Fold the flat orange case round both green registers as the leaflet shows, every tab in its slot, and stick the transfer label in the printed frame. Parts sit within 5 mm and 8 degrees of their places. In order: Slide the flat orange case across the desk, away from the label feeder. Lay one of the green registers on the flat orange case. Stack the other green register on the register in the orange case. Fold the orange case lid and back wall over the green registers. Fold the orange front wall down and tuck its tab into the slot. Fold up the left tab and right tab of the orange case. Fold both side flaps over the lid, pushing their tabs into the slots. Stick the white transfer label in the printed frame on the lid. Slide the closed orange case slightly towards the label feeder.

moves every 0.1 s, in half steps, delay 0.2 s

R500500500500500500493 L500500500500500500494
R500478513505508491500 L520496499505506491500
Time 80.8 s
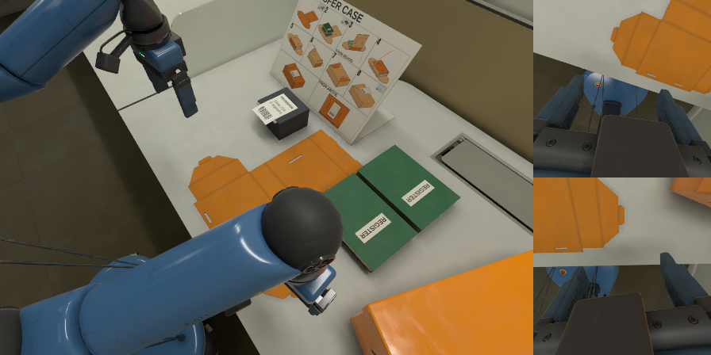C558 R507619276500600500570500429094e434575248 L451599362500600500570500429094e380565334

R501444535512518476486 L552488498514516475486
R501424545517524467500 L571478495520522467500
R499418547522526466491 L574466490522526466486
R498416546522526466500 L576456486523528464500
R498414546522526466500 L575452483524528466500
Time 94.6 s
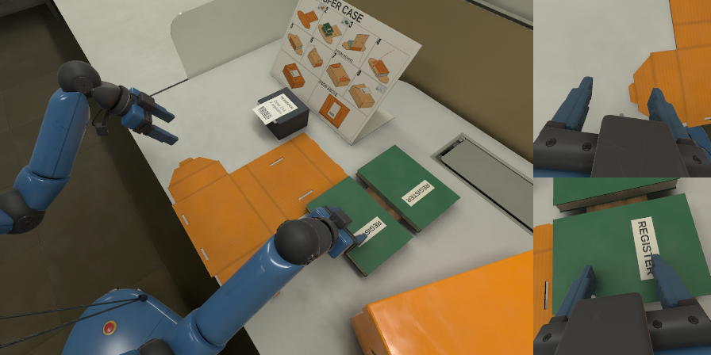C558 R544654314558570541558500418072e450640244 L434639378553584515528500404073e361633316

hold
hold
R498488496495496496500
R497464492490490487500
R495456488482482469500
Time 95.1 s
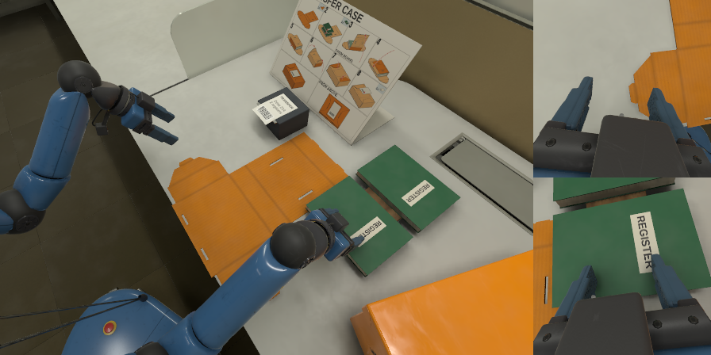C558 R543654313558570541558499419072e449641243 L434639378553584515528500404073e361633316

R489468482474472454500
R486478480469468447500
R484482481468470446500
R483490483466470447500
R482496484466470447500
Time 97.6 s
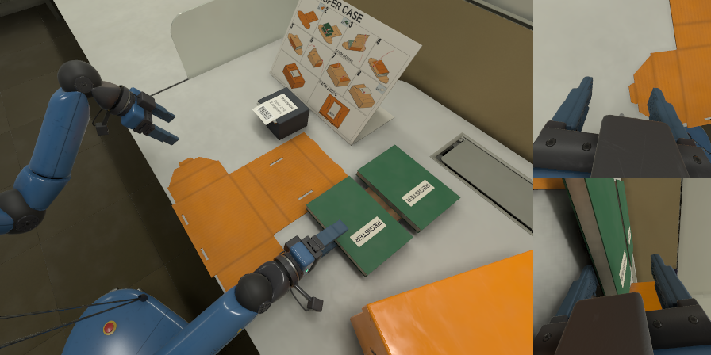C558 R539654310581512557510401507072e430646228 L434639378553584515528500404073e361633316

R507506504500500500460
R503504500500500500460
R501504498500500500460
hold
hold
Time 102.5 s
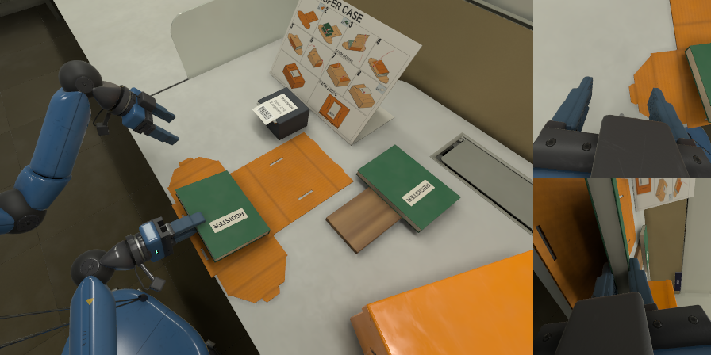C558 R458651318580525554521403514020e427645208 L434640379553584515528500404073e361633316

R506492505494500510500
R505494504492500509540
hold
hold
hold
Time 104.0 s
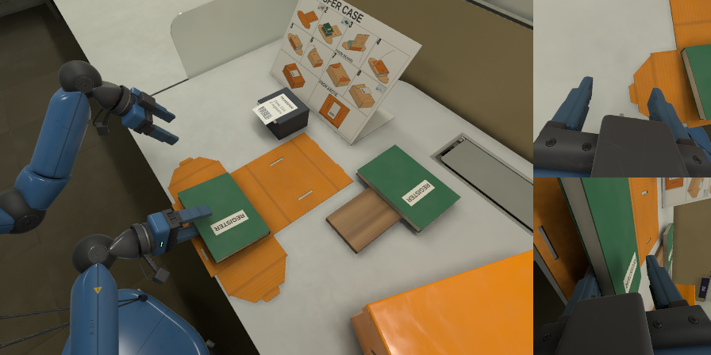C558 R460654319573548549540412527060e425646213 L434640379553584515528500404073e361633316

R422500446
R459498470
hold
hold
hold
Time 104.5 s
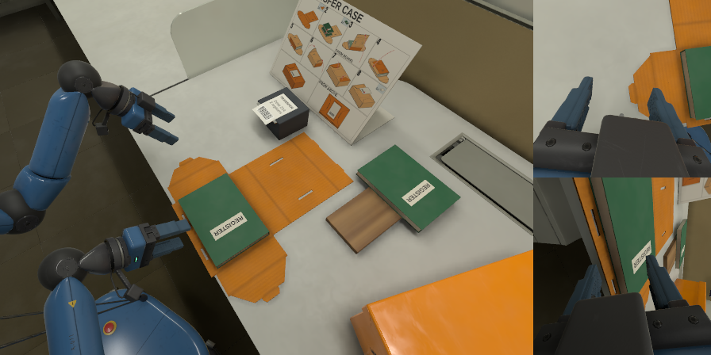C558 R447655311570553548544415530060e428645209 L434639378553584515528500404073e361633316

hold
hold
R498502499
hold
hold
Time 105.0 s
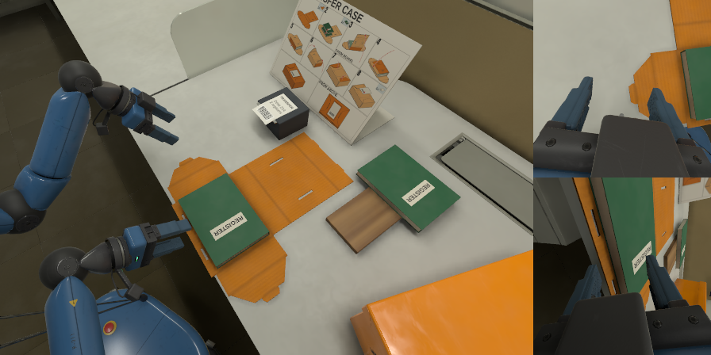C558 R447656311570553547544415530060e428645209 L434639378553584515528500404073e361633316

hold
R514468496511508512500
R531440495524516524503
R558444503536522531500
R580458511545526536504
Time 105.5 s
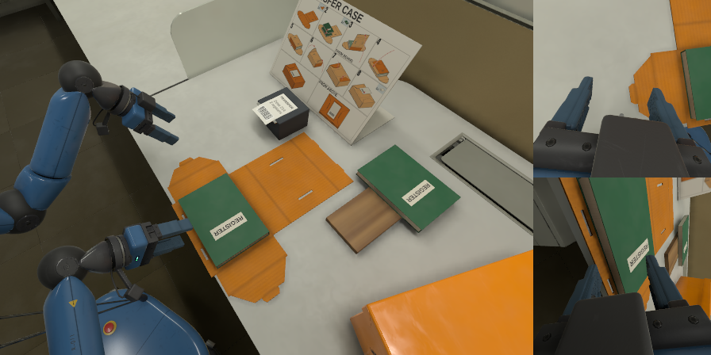C558 R451649310568555548553418519060e427645209 L434639379553584515528500404073e361633316

R595466513550528540500
R597472513551530539500
R599478511552530537500
R600482510552530537500
R603486506552528537500
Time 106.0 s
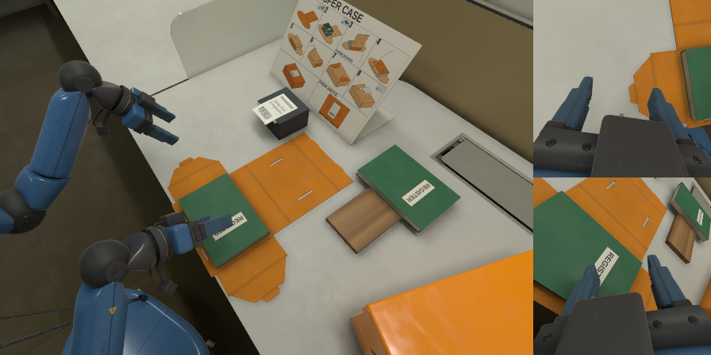C558 R476641314561555557578446468064e421646212 L434639379553584515528500404073e361633316

R604488505552528537504
R605492503552528537500
R605494503552526537505
R605496501554526536500
R606498496555526537500
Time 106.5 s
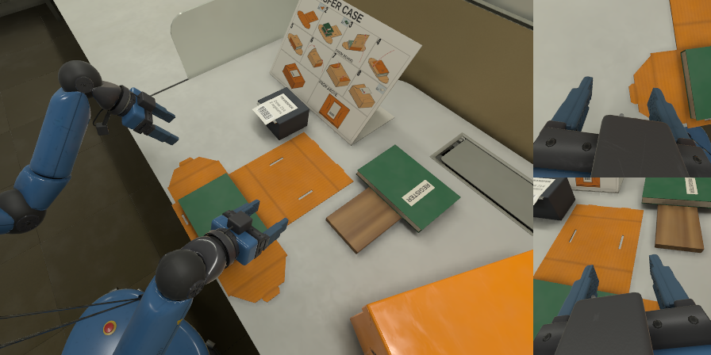C558 R505637315559545567575501433069e423646222 L434639379553584515528500404073e361633316

R607500495555526537500
R607502495555526537503
R606506493555524537500
R606508491555524537500
R606510491554528536500
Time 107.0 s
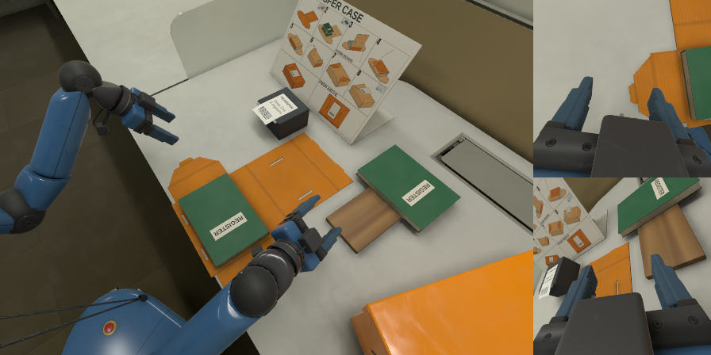C558 R534638314562530572547559435072e434645230 L434639379553584515528500404073e361633316

R606514491554528536500
R607520492555530534500
R606526491554532533500
R603532491554532533500
R596534490549530532500
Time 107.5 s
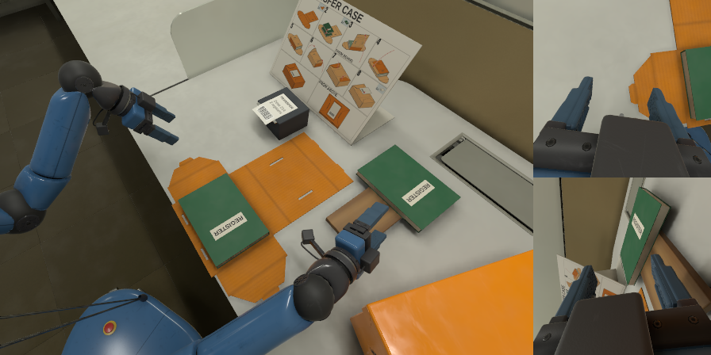C558 R564642311574515565507595470072e450642236 L434639379553584515528500404073e361633316

R558524494531520519500
R517510499
R499502502
hold
hold
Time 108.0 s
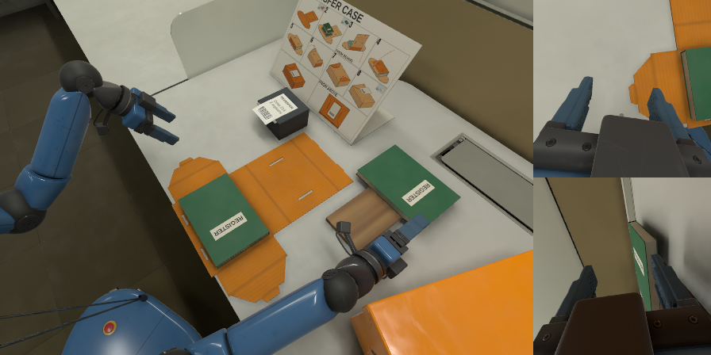C558 R577646309581512557490599494072e458638240 L434640379553584515528500404073e361633316

hold
R503502503
R502502504
hold
hold
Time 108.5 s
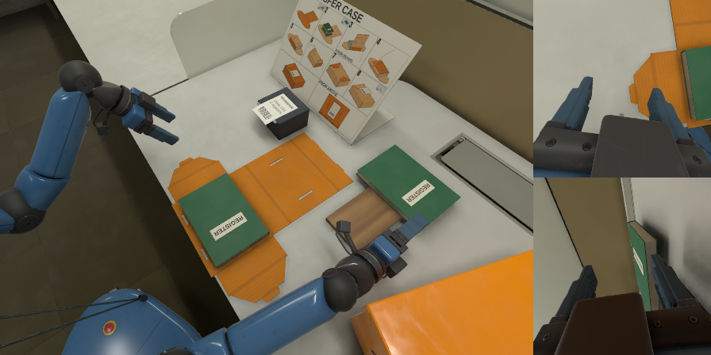C558 R578647310581512557490599493072e459638240 L434640379553584515528500404073e361633316

hold
R510512506
R521522513
R523526517
R523526517
R522520514
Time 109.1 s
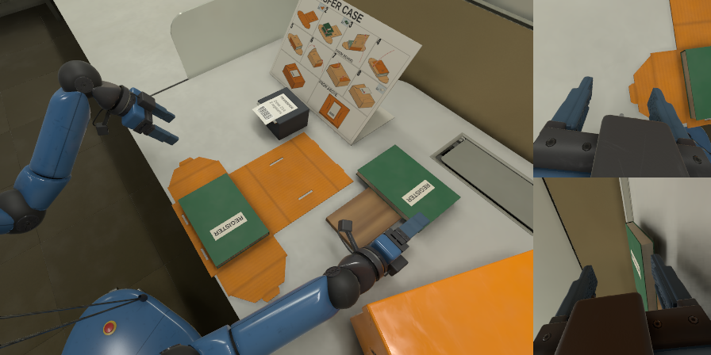C558 R580649312581512557490599493072e461636242 L434639379553584515528500404073e361633316

R522514514
R522508514
R521504515
R519504514
R519504514
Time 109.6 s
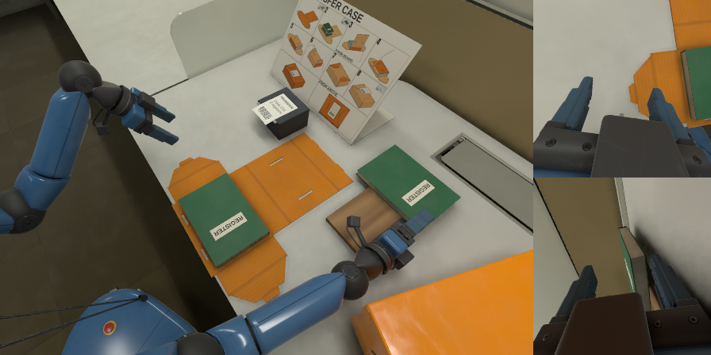C558 R587654316581512557490599493071e470630247 L434639378553584515528500404073e361633316

R521504515
R519504514
R512504508500500500460
R503504503500500500460
R500504500500500500460
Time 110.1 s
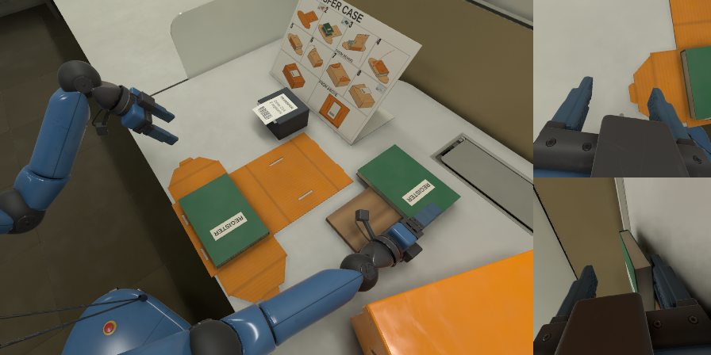C558 R592654320581512557490599493071e477624251 L434639378553584515528500404073e361633316

hold
R502498501501500498460
R500492500501500498460
R497492500500500500465
hold
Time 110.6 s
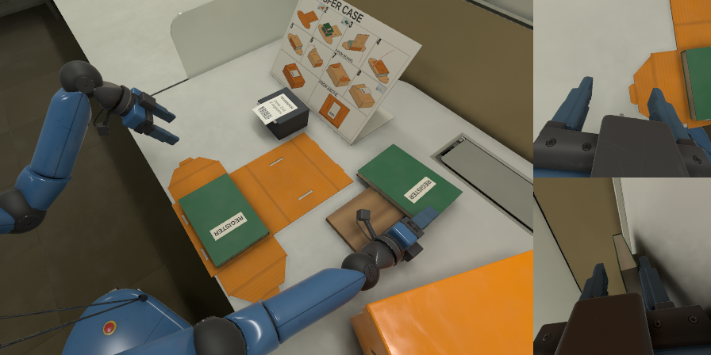C558 R592655320581512557490599493028e477624251 L434640379552584515528500404073e361633316

hold
hold
hold
hold
hold
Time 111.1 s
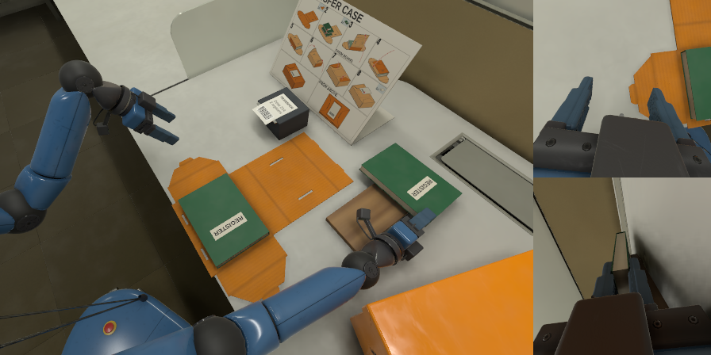C558 R592655320581513557490599492020e477624251 L434640379553584515528500404073e361633316

R493488496
R488484492
R482482487
R476484482
R468484475
R458488469
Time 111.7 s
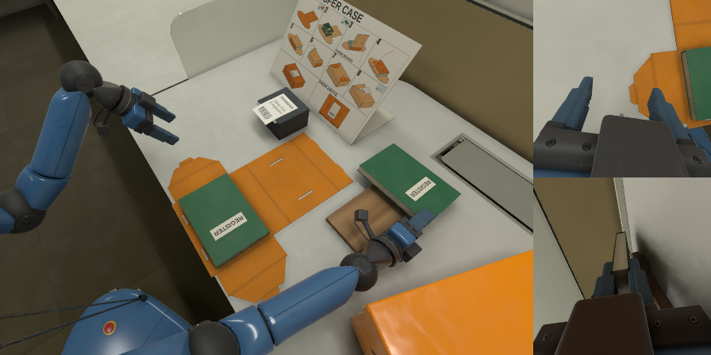C558 R589653318581513557490599491020e472628248 L434640379552584515528500404073e361633316

R443490462
R431492454
R427492450
R428492451
R428494451
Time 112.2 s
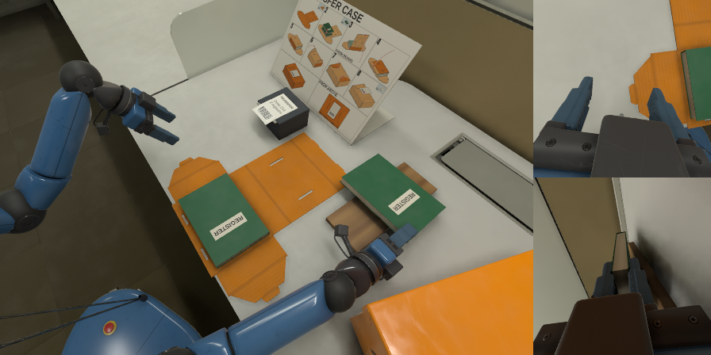C558 R574653307581514557489599491020e454640238 L434640379552584515528500404073e361633316

R430496453
R434498454
R440500459
R454504468
R469508478504500498540
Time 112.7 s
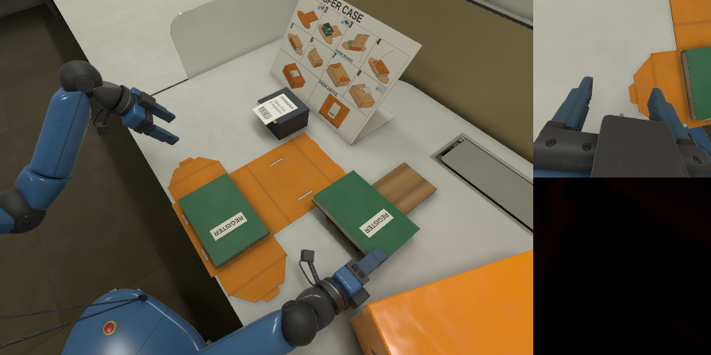C558 R555653294581514557490599491020e434646228 L434640379553584515528500404073e361633316

R485504490504500498540
R496498499506502500540
R499498502503502500540
R497500500502500501540
R498500499502498501529
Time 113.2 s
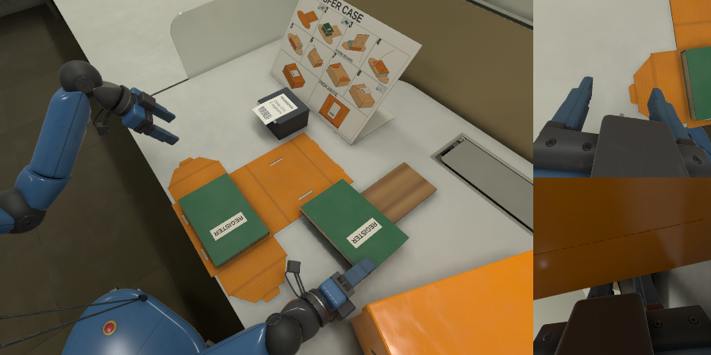C558 R551654291582512557490599492043e430646226 L434639379553584515528500404073e361633316

hold
hold
hold
hold
R496502505
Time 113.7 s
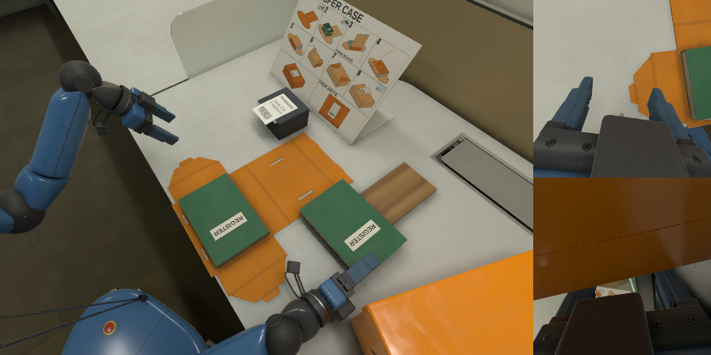C558 R551654291581512557490599493071e430646226 L434639379553584515528500404073e361633316

R485502527
R473502550500498500500
R466502561
R465504562500498500500
R466504563500496500500
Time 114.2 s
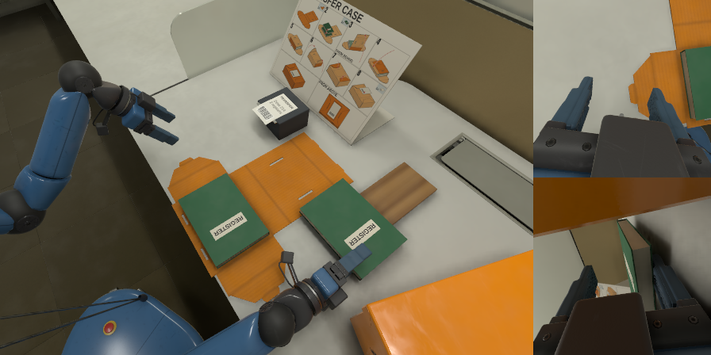C558 R546654299581512558490599493071e429646226 L434639378553584515528500404073e361633316

R469504560502496501500
R479504540502498501460
R491504516500498500460
R499504504500500500460
hold
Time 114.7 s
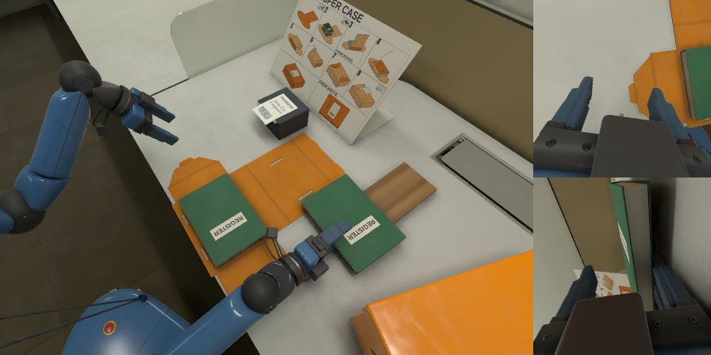C558 R540654311580512559491599492071e430646227 L434639378553584515528500404073e361633316

hold
R502496501500500500460
R500494500500500500460
R498494499501500498470
hold
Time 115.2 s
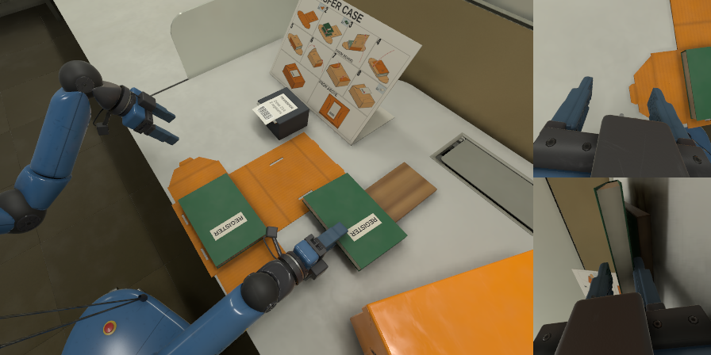C558 R540655311580513559490599492020e430646228 L434640379553584515528500404073e361633316

hold
R500496500
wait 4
R500494497
hold
R500494497
hold
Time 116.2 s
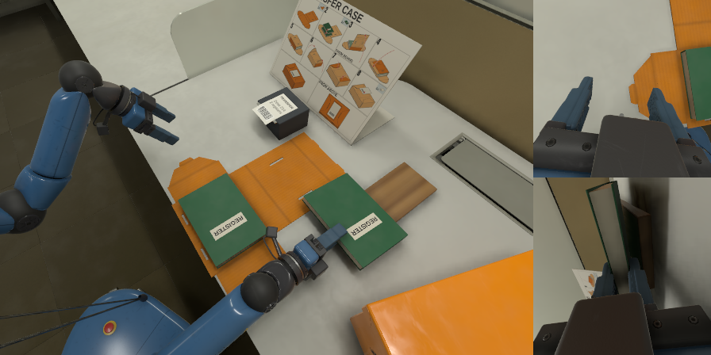C558 R540654311580513559490599492020e430646227 L434640379553584515528500404073e361633316

hold
R498470499
R492444501500498500500
R465430507500496503500
R436428510500494503500
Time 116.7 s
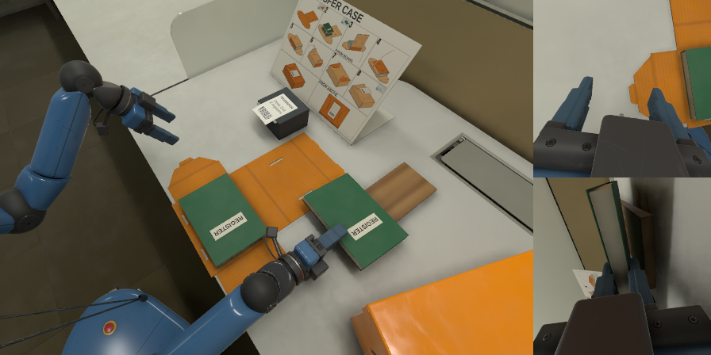C558 R540650311580513559489599492020e429646227 L434640379552584515528500404073e361633316

R413434515500492503500
R401444517499492504500
R396458516497494503500
R392472515499498502500
R388488514499500502500
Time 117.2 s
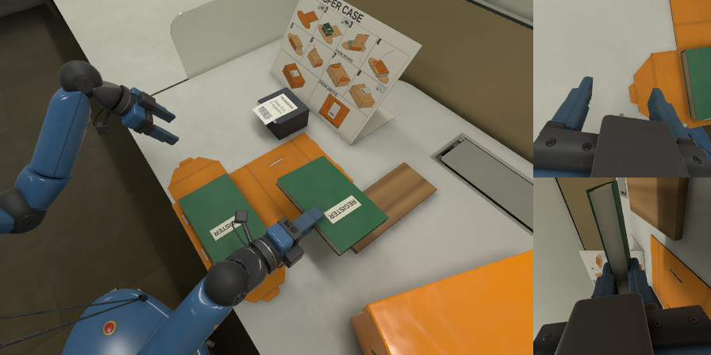C558 R519634314575520563484598488020e422646220 L434640379553584515528500404073e361633316

R386502510500500500500
R387518506500500500500
R391528504500500500500
R392536500499502502500
R395542497
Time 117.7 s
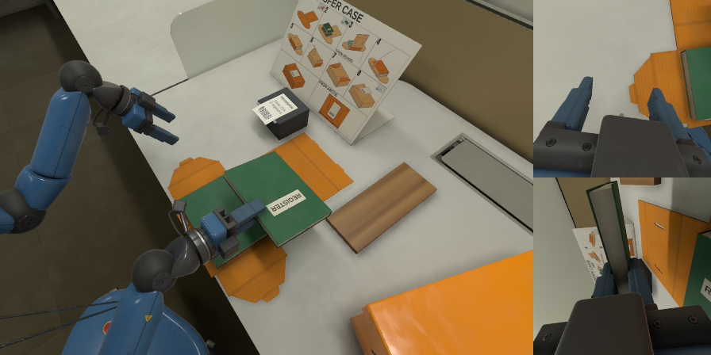C558 R488635317576523561482597486020e419645207 L434640379553584515528500404073e361633316

R396546495500500500500
R404548492
R441528494503500500500
R480508499
hold
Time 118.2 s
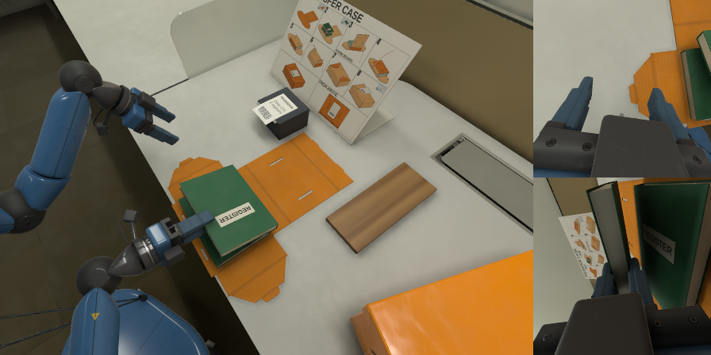C558 R461646315576525560480597485020e427644202 L434640379553584515528500404073e361633316

hold
hold
R500498500503500497500
R502498501500500500500
R502496504495500506500
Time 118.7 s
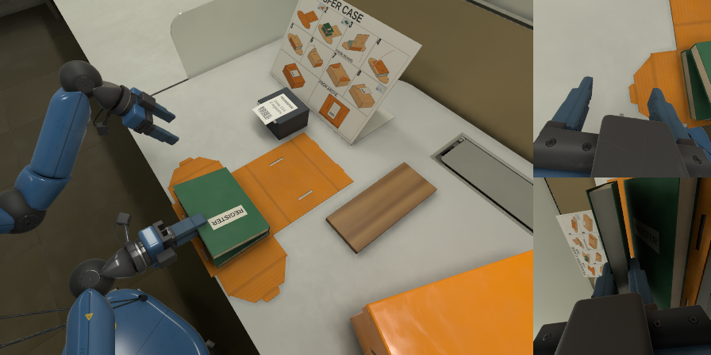C558 R460647315576525560480597486020e427644202 L434640379553584515528500404073e361633316

R505492507494502510500
R505492507492502512500
R505494504494500510540
R502498501
hold
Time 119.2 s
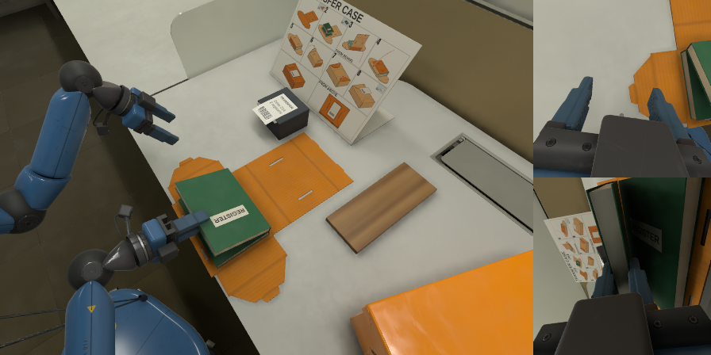C558 R462646317574536557470593479020e426645206 L434640379553584515528500404073e361633316

hold
hold
hold
hold
hold
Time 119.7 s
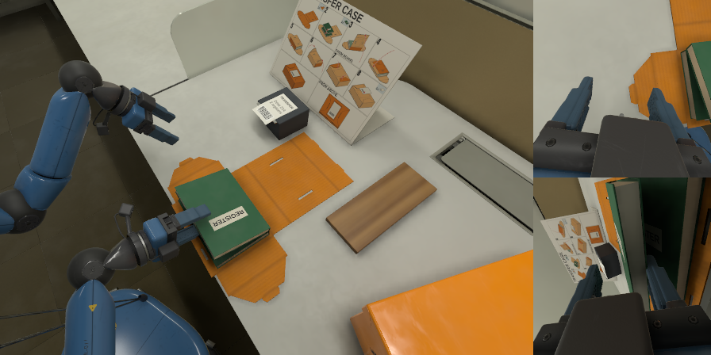C558 R462646317574536557470593479060e426645206 L434640379553584515528500404073e361633316

R500504500496500505500
R500512500490500512500
R502516501487500518500
R502518501487500521500
R475516483488500516500
